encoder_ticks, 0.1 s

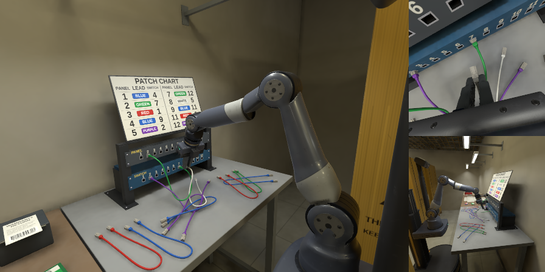R joints -3 30 75 -6 52 17, 620 16 971, 40 -6 -92, -19 -98 -2, 10. Torso joints 404. Base. Camera -25 585 1298, 66 -71 -22, -74 -68 -3
2010,2386,2901,1983,2643,2241,10,404,0,0,2048

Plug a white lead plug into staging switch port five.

2001,2386,2933,2019,2564,2138,0,404,0,0,2048
